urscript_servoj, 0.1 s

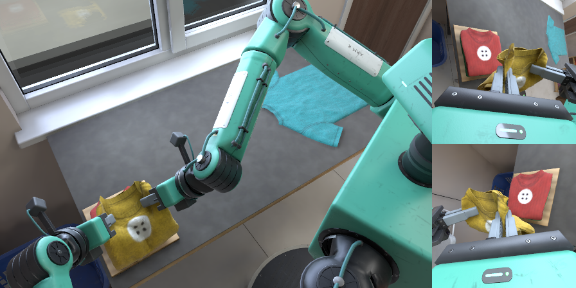R joints 116 -10 -102 102 62 -65 134, 484 263 243, 63 37 -68, 3 -89 -46, 7. L joints 80 85 -72 113 125 -62 -9, 519 355 243, 27 -68 -68, -57 -68 46, 6. Torso joints 503. Base. Camera 133 499 921, 37 -52 -77, -80 -60 2
servoj([2.0168, -0.1785, -1.7827, 1.7767, 1.0748, -1.1405, 2.3432]) # right
rq_move(238) # right
servoj([1.3899, 1.4819, -1.2590, 1.9643, 2.1767, -1.0859, -0.1509]) # left
rq_move(241) # left
set_torso([0.503])
set_base([0.000, 0.000, 0.0000])

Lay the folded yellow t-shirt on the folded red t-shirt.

servoj([2.0171, -0.1786, -1.7823, 1.7766, 1.0763, -1.1416, 2.3434]) # right
rq_move(240) # right
servoj([1.3900, 1.4820, -1.2588, 1.9641, 2.1766, -1.0865, -0.1519]) # left
rq_move(240) # left
set_base([0.000, 0.000, 0.0004])
